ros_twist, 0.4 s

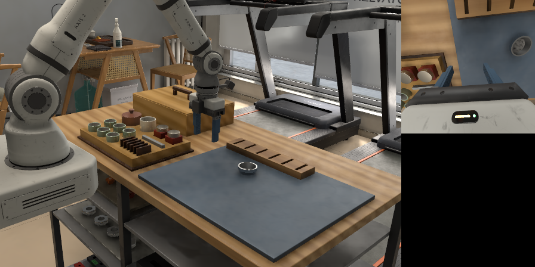R 529 -116 94, 0 0 -100, -3 -100 0, 72. Base. Camera -321 -987 554, 64 68 -35, 73 -68 2

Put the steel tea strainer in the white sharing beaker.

twist: {linear: {x: 0.034, y: -0.216, z: -0.012}, angular: {x: 0.00, y: 0.00, z: 0.00}}
gripper: {position: 0.072}
cmd_vel: {linear: {x: 0.000, y: 0.000}, angular: {z: 0.000}}
